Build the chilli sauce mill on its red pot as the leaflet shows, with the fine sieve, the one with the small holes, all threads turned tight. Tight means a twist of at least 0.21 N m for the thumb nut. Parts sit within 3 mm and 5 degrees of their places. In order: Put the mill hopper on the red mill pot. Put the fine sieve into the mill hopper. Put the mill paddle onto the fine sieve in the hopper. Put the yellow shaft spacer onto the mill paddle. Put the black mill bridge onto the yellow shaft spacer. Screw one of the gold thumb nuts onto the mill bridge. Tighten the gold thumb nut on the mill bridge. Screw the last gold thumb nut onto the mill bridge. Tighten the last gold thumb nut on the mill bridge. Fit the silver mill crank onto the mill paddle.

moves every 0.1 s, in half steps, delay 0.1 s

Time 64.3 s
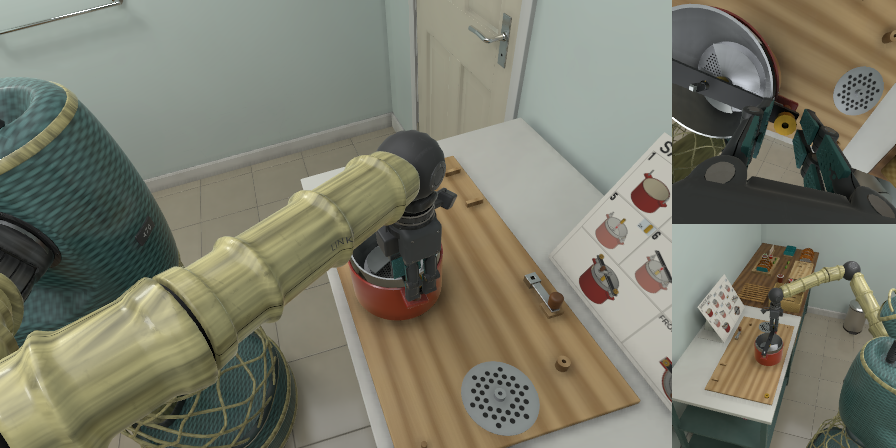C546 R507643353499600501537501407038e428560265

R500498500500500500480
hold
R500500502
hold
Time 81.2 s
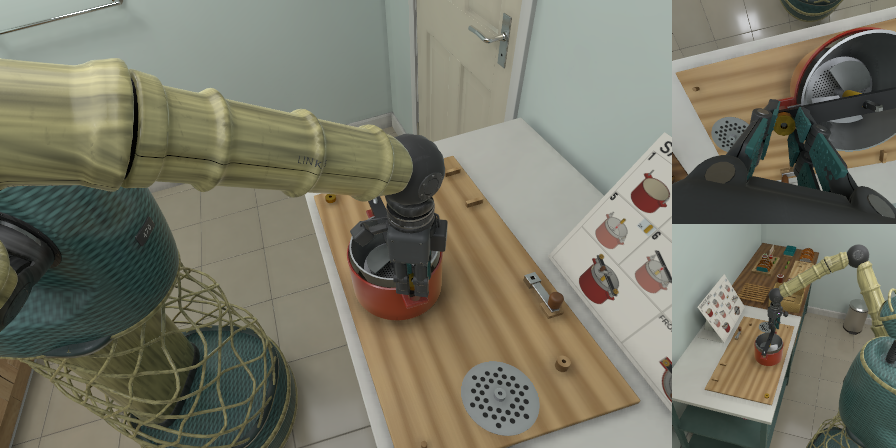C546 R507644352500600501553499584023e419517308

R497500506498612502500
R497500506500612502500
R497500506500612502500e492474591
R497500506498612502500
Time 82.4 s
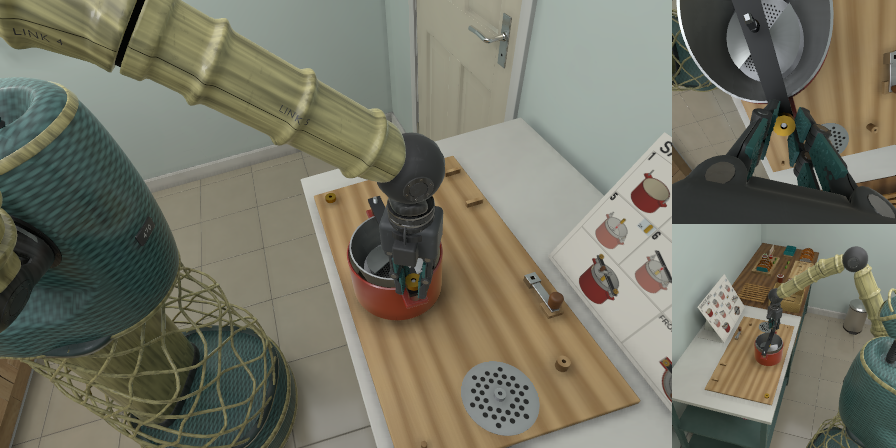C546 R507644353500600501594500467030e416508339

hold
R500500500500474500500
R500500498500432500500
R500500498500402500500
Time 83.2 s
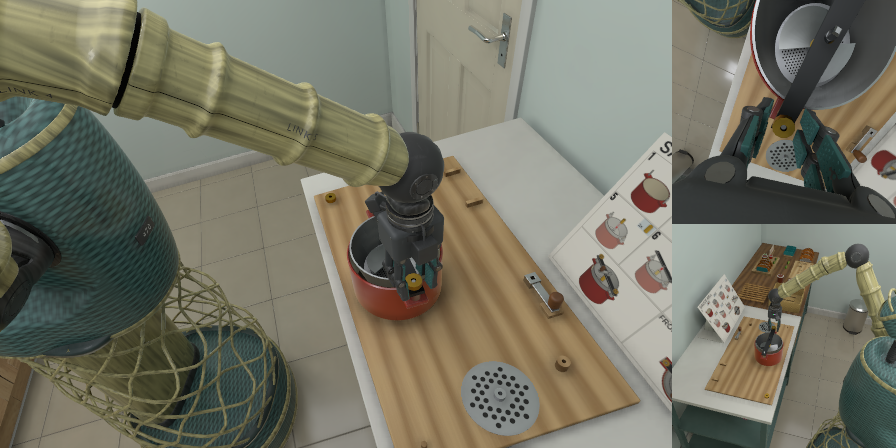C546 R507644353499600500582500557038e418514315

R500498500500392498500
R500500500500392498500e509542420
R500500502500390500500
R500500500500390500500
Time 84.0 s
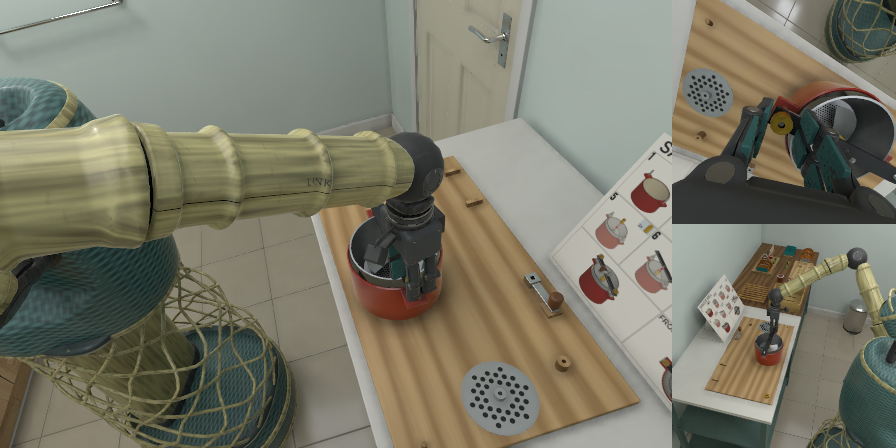C546 R507643353499600501431499572038e423533285

R500502502500392500500e509548455
R500500502500390500500
R500500500500390500500e510546463
R500500500502390500500
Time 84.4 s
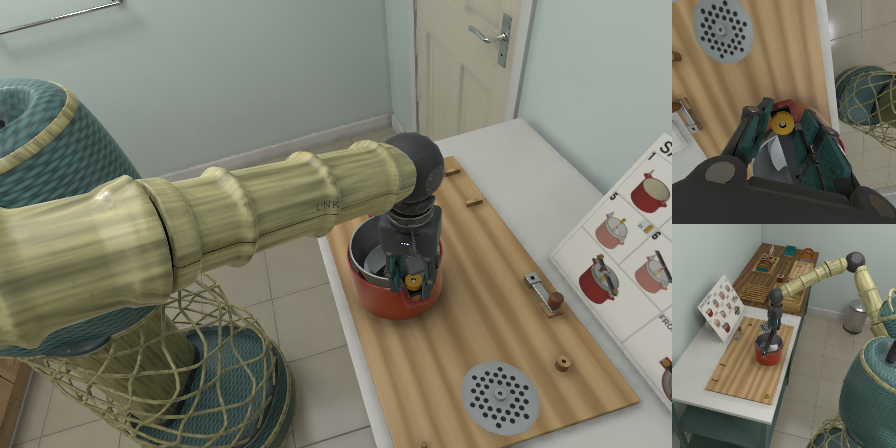C546 R507644353499600500400499510038e425543276

R500502500502392500500e508546467
R500500500500392498500
R500500500500392498500e507540475
R498500502500392500500
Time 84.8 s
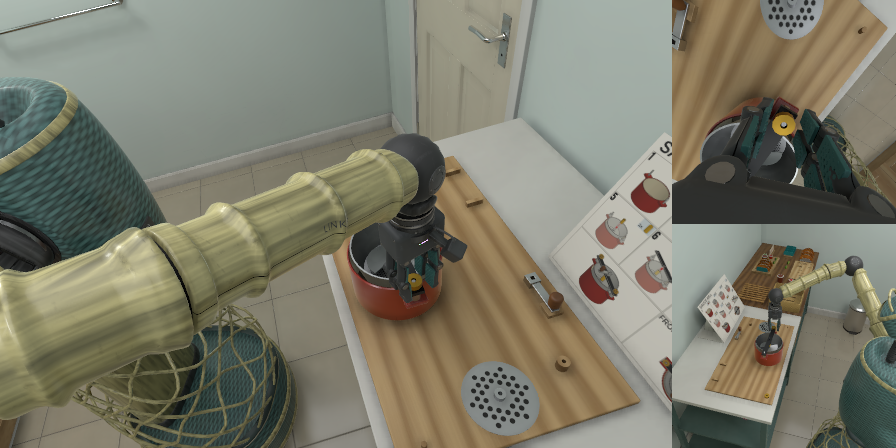C546 R507644353500600501431500427038e426552270

R500500500500390500500e508540479
R500500502500390500500
R500500502500392500500e506536483
R500498500500416500500
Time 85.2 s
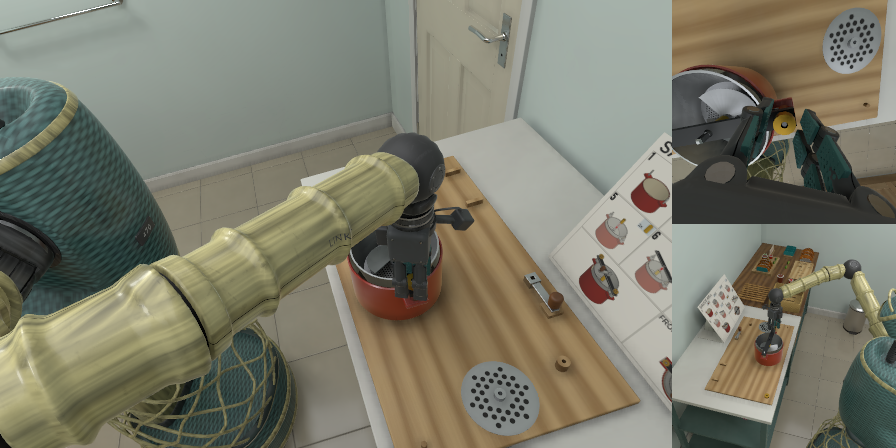C546 R507644353499600501496500400038e428559266

R498502500500458500500
hold
R500500502
hold
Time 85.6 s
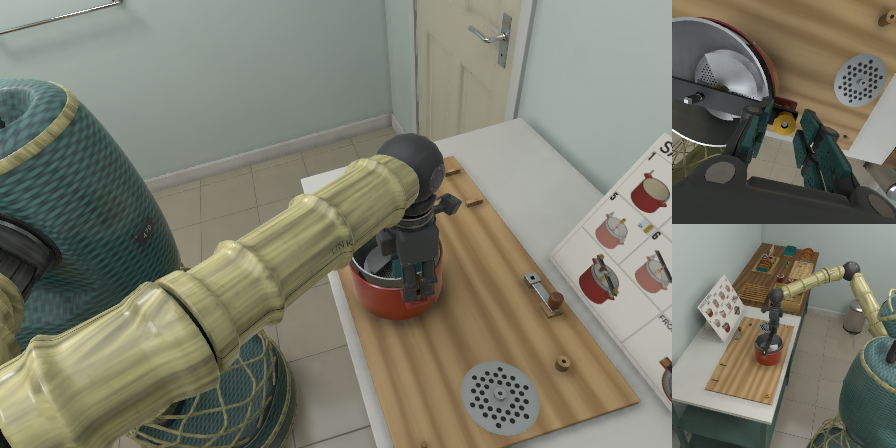C546 R507644353499600500524501403038e428561265

R500500500500500500462
hold
hold
hold
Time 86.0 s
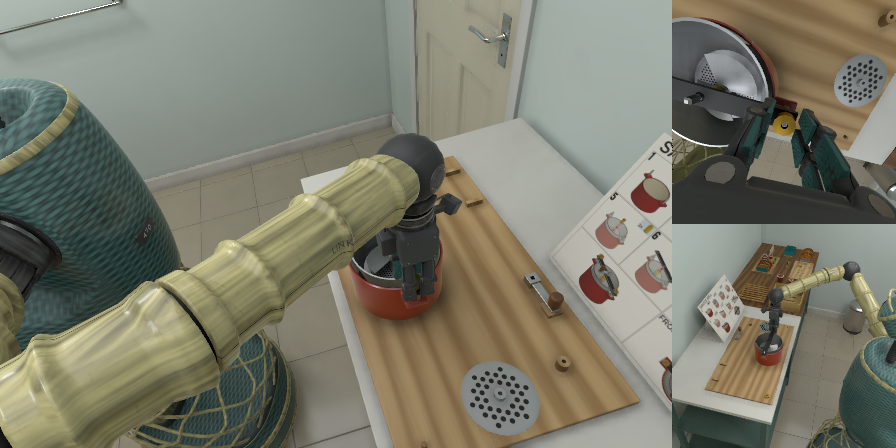C546 R507644353499600500524501403023e428561265

hold
hold
R498498502500524500500
R498498502500566500500e497482506
R498498502500596500500
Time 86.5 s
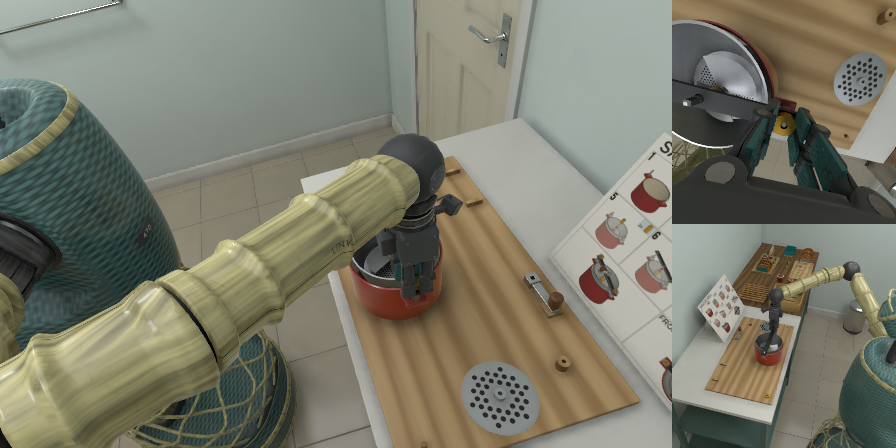C546 R507644353499600500502501400023e428559266

R498498502500606500500e494468517
R498500502500608500500
R498500502500608502500e494466519
R498500502500608502500
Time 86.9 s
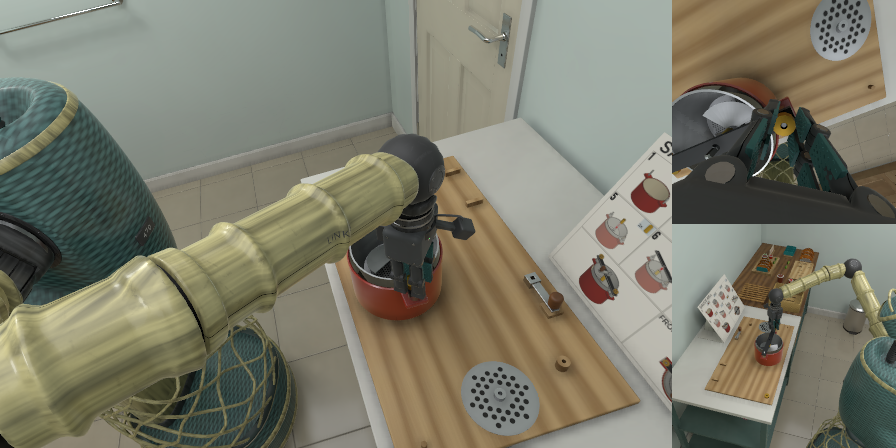C546 R507644353500600501438500421023e426552270

R498500502500608502500e495462525
R498500502500606502500
R498500502500608502500e493462531
R498500504498608502500
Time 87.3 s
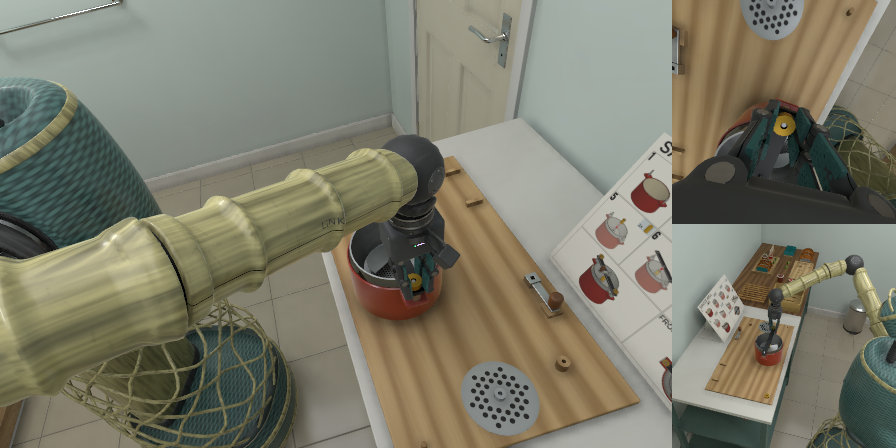C546 R507644353500600501401500489023e424543275

R498500504498606502500e494458537
R498500504500606502500
R498500504500608502500e491456543
R498500504500608502500
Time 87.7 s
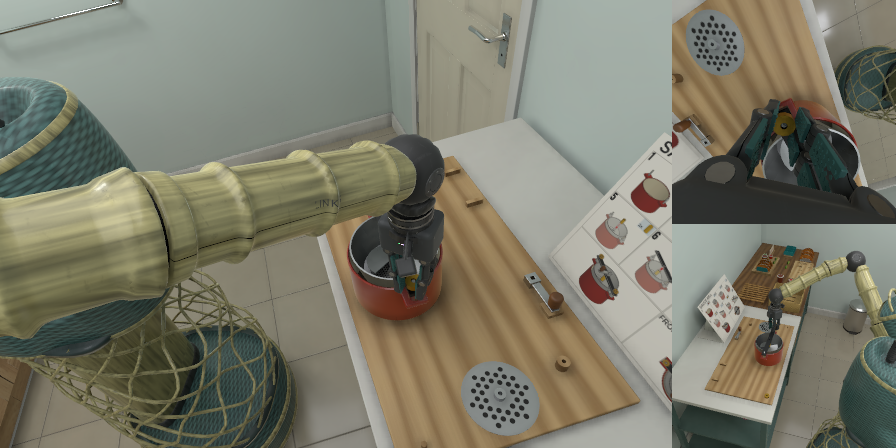C546 R507644353500600501423499564023e423534284

R498500504500606502500e492454551
R498500504500606502500
R496500504500606502500e491454561
R496500504498608502500
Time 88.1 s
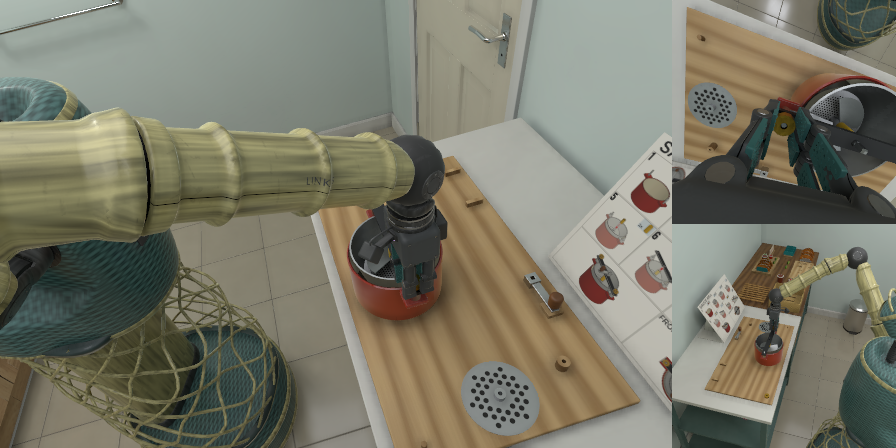C546 R507644352500600501501499600023e421524296

R496500504498608502500e492458571
R497498506500598502500
R497498506500582502500
R497498506500570502500
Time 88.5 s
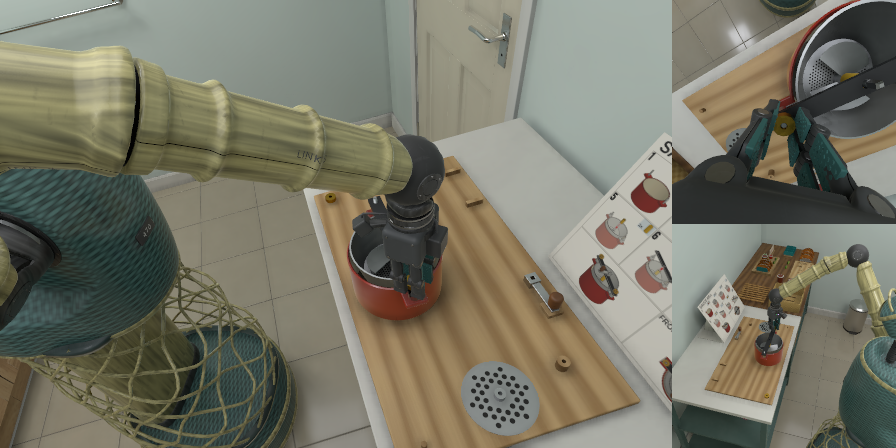C546 R507644352500600501562499579023e419516310

R497498506500568502500e496480553
R497498506498554502500
R498498504500528502500
hold
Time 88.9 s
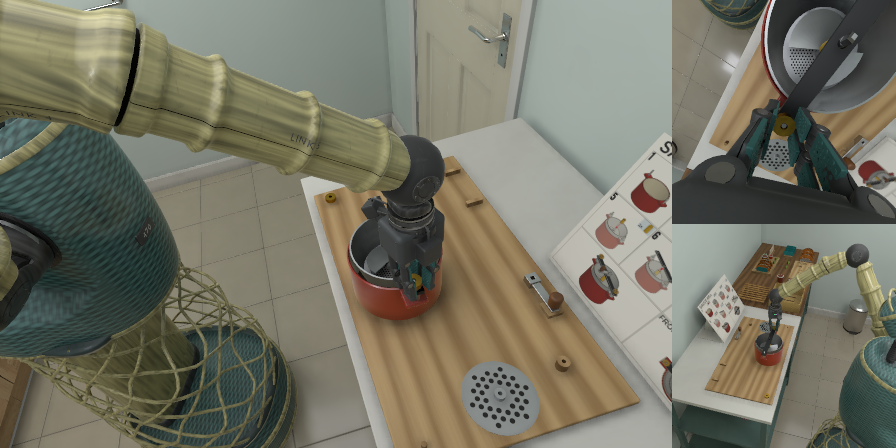C546 R507644352499600500588500547024e418513318

hold
R498498504500502500514
hold
hold
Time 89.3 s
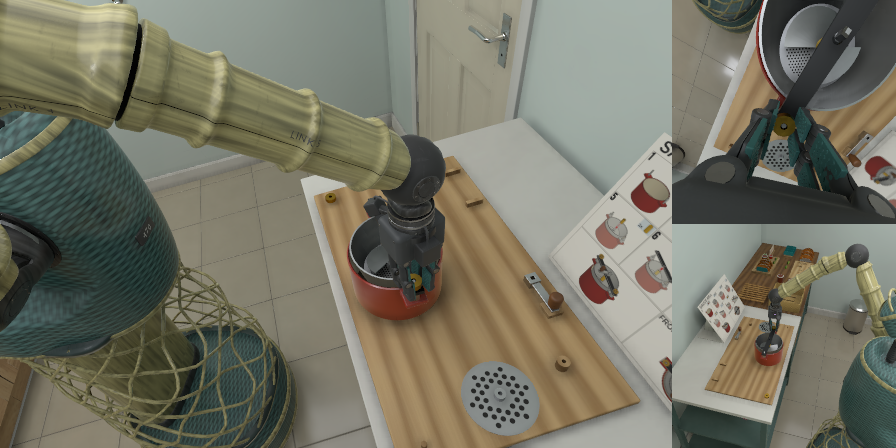C546 R507644353499600501589500546034e418513318

R498498502
hold
hold
R500474502
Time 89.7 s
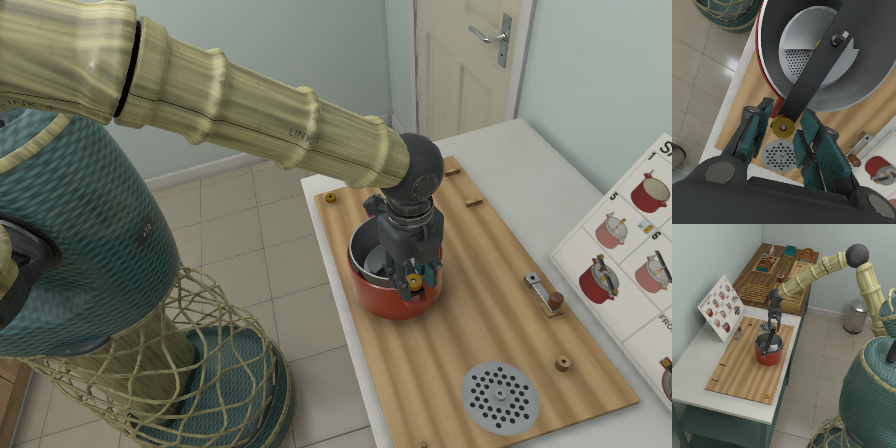C546 R507644353499600501589500545038e418512318

R497448508500494500500e475484491
R484434534500474500500e470480487
R471442564500452500500e473482493
R462464589500436500500e486490500
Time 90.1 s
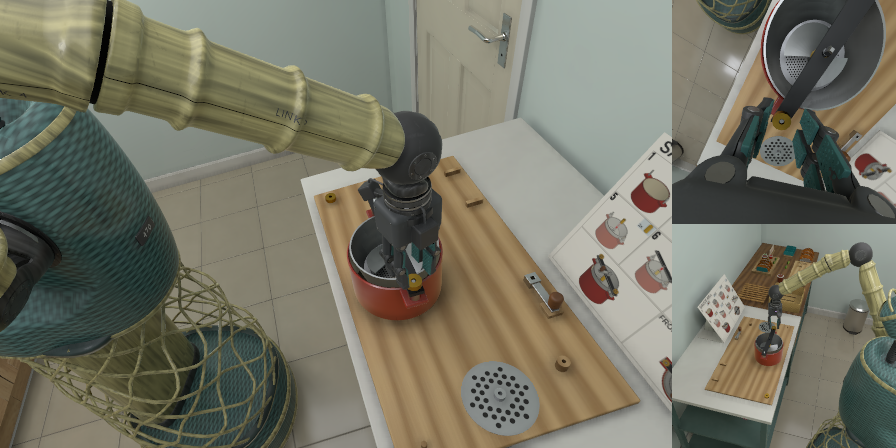C546 R504632360499600501579500561038e412509317

R456486604498426500514e500502502
R452502608500420500500
R452512610500418500500
R452516610500420500500e530518513
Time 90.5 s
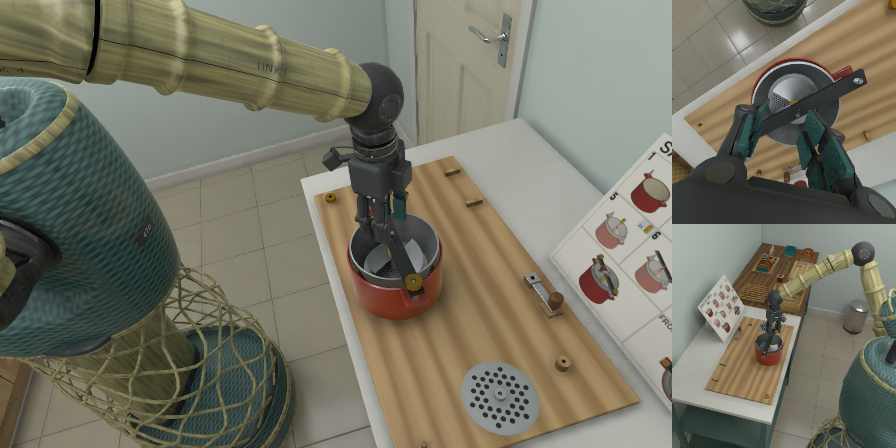C546 R494631382500600500533501594052e414510319

R452518612500420500500
R452518612502418502500
R450520610502418502500e543530523
R452524610502418500500e546534529
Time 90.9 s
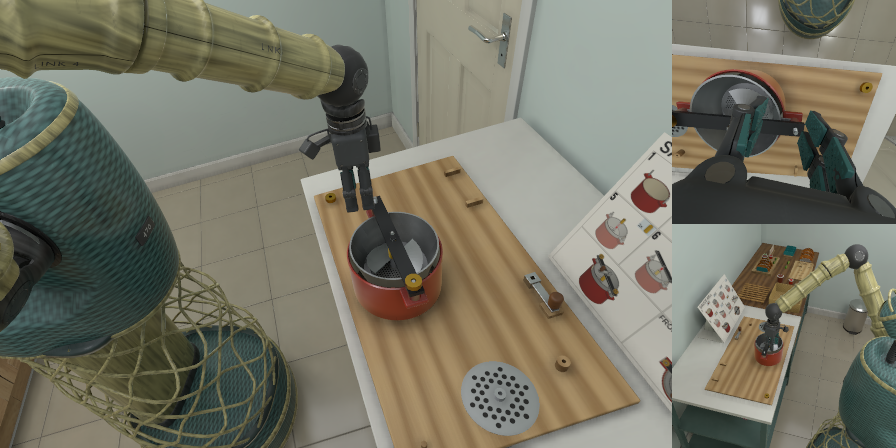C546 R483635406500600499473501596052e422514324

R452530610502420500500e549536539
R455534602502428502500e549540541
R460538591502434502500e547540543
R465544583502440500500e545542545
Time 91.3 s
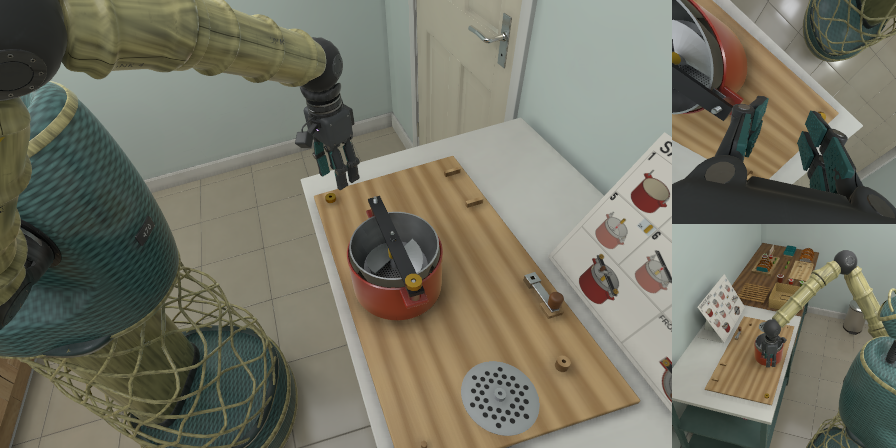C546 R473642428499600500426500567052e432522334

R466552576502444500500e544544547
R470562570502450500500e542548550
R475570559500456500500e540548550
R481578544500468500500e538548548
